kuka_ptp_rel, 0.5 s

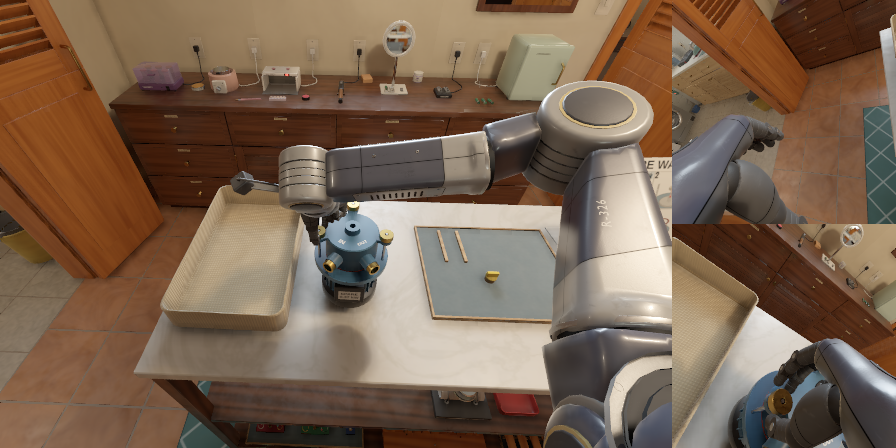R joints 20 104 -100 95 66 -83 99, 520 -58 204, 0 0 -100, 93 -36 0, 31, tips 15 24 124, 24 70 125, 6 69 125, -10 41 62, -21 39 56. L joints 95 86 -58 113 77 -91 33, 378 442 307, 0 0 -100, -94 -35 0, 96, tips 15 12 123, 21 -106 124, 4 -106 125, -13 -107 122, -28 -104 102. Torso joints 630. Base. Head -12 45. Camera 100 -2 640, 70 -15 -70, -21 -98 1

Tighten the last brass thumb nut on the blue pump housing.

R: PTP_REL {A1 15.94, A2 -3.60, A3 3.34, A4 0.90, A5 14.88, A6 30.82, A7 -62.78}
R: GRIP(31.2)
R: SET_middle({middle_x 1.1, middle_y 1.8, middle_z 0.1})
R: SET_ring({ring_x 0.0, ring_y 0.0, ring_z 2.6})
R: SET_little({little_x 0.3, little_y 0.7, little_z 1.3})
L: PTP_REL {A1 0.03, A2 -0.11, A3 -0.09, A4 -0.26, A5 -0.05, A6 0.11, A7 -0.29}
